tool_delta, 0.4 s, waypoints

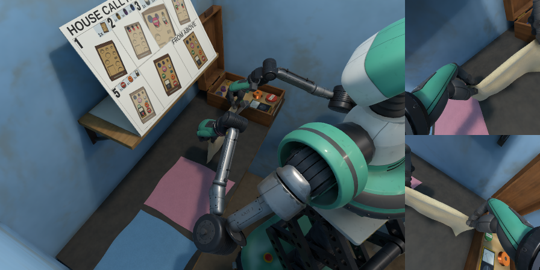R 116 775 826, -6 99 -10, -87 0 49, 0, tips 12 47 124, 22 45 124, 6 59 125, -10 43 56, -22 41 51. L 11 788 658, 3 100 9, 81 3 -58, 0, tips 14 -39 125, 26 -49 125, 7 -52 126, -10 -43 56, -22 -42 51. Base. Camera 912, -2 76 65, 100 3 0

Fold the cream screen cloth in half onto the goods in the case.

R500500500500500500501t506528486i497488494m500484493r500500500l501499501 L500500500t504467485i493514494m498514492r500500500l501501501 B500500500
